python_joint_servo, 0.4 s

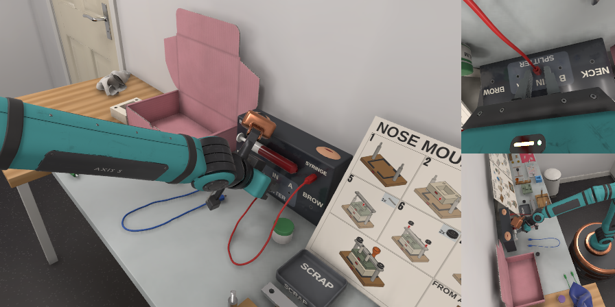R joints -9 4 113 32 12 -37, 823 145 54, 75 23 -62, -30 95 0, 25. Camera 470 -371 554, 36 75 -56, 91 -42 3
arm.servo_j([-0.156, 0.078, 1.975, 0.565, 0.215, -0.647])
arm.gripper.move(0.025)

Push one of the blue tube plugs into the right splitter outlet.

arm.servo_j([-0.156, 0.045, 1.991, 0.511, 0.229, -0.590])
